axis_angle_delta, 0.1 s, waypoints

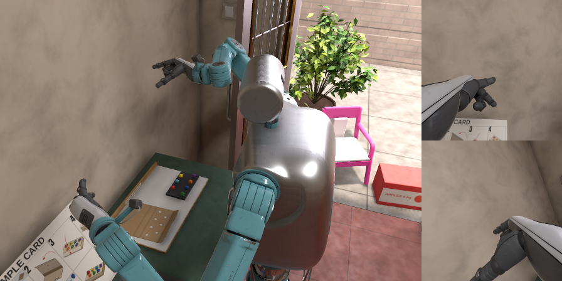R 475 -129 586, 84 43 -33, 48 -87 11, 72, tips 15 -12 123, 16 105 124, 6 44 74. L 440 339 464, 28 -84 -46, -94 -15 -30, 0, tips 52 -87 90, 15 -62 128, 6 -44 74. Base. Camera -22 898 1117, 23 -78 -58, -96 -29 1

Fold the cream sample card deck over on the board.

right position: -0.3 -0.2 0.2; rotation: 0.42 -0.87 0.25 0.3; gripper: 7.1; thumb: 0.0 0.0 0.0; index: 0.0 0.0 0.0; middle: 0.1 0.0 0.0
left position: -0.3 -0.2 0.3; rotation: 0.70 -0.67 0.27 0.3; thumb: -2.0 4.2 -1.0; index: -0.5 0.5 -0.2; middle: 0.0 0.0 0.1
base: 1.0 0.5 1.2
